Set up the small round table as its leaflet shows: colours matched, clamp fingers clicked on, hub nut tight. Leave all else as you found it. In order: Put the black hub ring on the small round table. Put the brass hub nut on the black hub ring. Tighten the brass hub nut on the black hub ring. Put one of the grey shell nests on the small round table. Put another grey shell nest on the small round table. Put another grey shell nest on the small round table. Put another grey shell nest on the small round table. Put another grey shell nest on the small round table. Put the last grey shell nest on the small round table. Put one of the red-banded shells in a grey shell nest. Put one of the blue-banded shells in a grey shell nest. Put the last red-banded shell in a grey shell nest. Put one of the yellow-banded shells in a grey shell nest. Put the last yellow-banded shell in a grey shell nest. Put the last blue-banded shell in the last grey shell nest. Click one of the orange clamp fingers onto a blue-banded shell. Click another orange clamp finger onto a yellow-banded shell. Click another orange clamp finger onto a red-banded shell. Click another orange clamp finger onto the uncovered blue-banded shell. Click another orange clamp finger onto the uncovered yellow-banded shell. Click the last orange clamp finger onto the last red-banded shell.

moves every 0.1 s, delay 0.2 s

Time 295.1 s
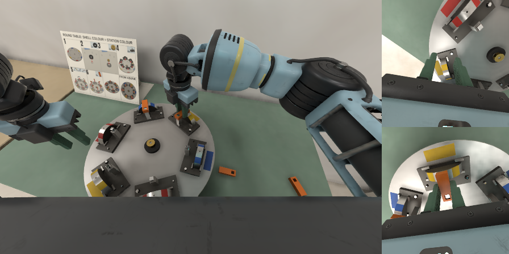C554 R492592331499600500571500429021e564542303 L422580291500600501596500527036e359536249 E500554

R500503499
R500501499
R500500499
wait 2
R500500499500500500515
hold
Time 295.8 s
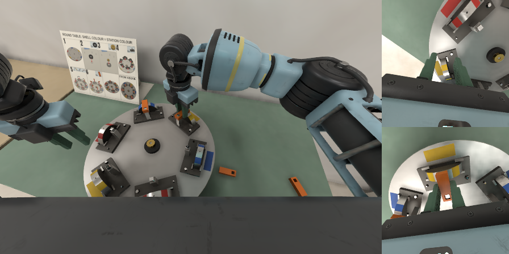C554 R492591330499600500571500429021e564541303 L422580291500600501596500527036e359536248 E500554

hold
hold
R500499501
R500494501
R502489500
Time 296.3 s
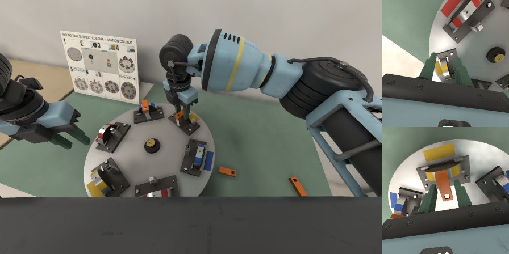C554 R492591330499600500571500429036e564541303 L422580291500600501596500527036e359536248 E500554

R510484498500497500500
R520483498500493500500e519488499
R534488497500488500500
R545494495500484500500
R551498494499482500500
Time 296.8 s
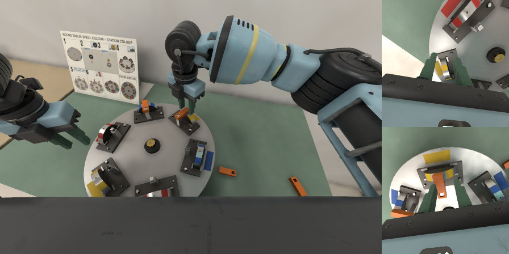C554 R500584330499600500578501437036e573537302 L422580291500600501596500527036e360536248 E500554

R553500494499482499500
R554501494500481499500
R555500494500481500500
R555500495499481500500
R555500495499481499500
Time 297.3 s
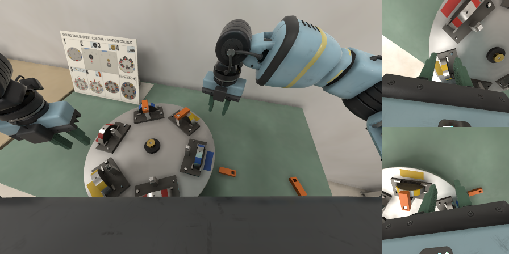C554 R530584326499600501595501468036e600539294 L422580291500600501596500527036e359536248 E500554

R554500494500481499500
R554500494500481500500
R555500494499481500500e536499468
R555500494499481499500e533498467
R554500495500481499500e530500466
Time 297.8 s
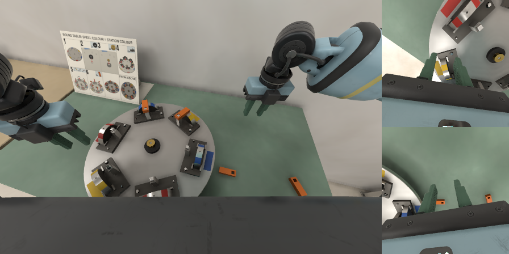C554 R560584324499600500600501504036e622540279 L422580291500600501596500527036e359536248 E500554

R553501495500481500500e527501466
R551500495500482500500
R546500495500484499500
R533499497500488499500
R521501498500493499500
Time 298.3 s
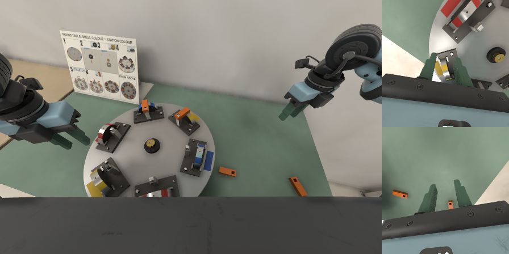C554 R588583321499600501593500537036e636540261 L422579291500600501596500527036e359536248 E500554

R510500499500497500500
hold
hold
hold
hold
hold
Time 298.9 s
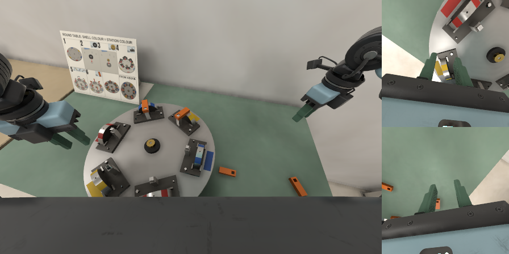C554 R593583320499600501590500543036e638540257 L422579291500600501596500527036e359536248 E500554

R499501501
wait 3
B498502496
B492508487
R499499499 B484517475
B477525464
